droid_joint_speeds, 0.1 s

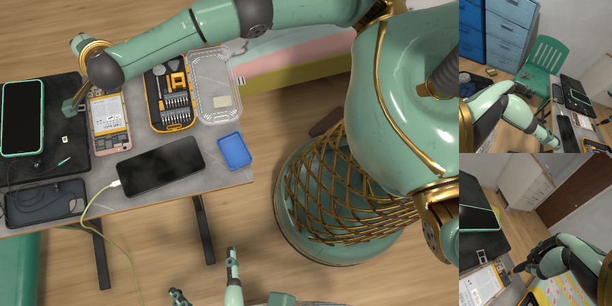R joints 117 -7 3 42 -45 -71 91, 545 -237 118, 2 -11 -99, 34 -93 11, 3, tips 12 31 104, 21 48 105, 4 46 104. L joints 170 22 -14 120 -109 30 150, 426 166 212, 19 -87 -45, -88 -35 32, 81, tips 13 10 103, 18 -89 104, 3 -89 105. Torso joints 419. Camera 398 200 853, -7 -29 -95, -97 22 0

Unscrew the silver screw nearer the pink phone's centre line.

[0.02, -0.01, 0.00, 0.07, 0.00, 0.03, 0.04, 1.00, 0.000, 0.000, 0.000, 0.000, 0.000, 0.000, 0.000, 0.000, 0.000, 0.00, 0.00, 0.00, 0.00, 0.00, 0.00, 0.00, 0.00, 0.000, 0.000, 0.000, 0.000, 0.000, 0.000, 0.000, 0.000, 0.000, 0.000]
